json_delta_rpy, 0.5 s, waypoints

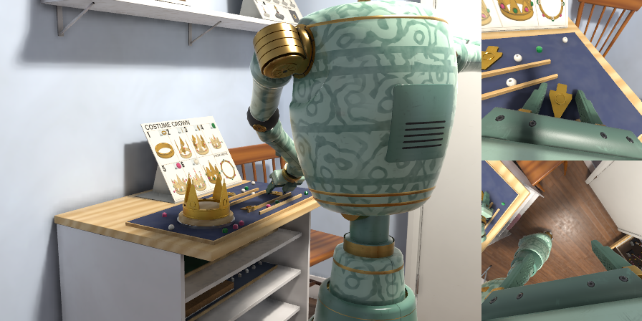R 351 -448 370, 0 0 -100, 0 -100 0, 110. L 576 -76 27, 79 -5 -61, -6 -100 0, 56. Base. Camera -965 865 438, 88 -45 -17, -46 -89 0

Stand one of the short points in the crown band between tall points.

{"right": {"position": {"x": 0.1, "y": -0.3, "z": 0.0}}, "left": {"position": {"x": 1.1, "y": -0.5, "z": -2.6}, "rotation": {"roll": -0.2, "pitch": -0.1, "yaw": 0.0}, "grip": 0.14}}
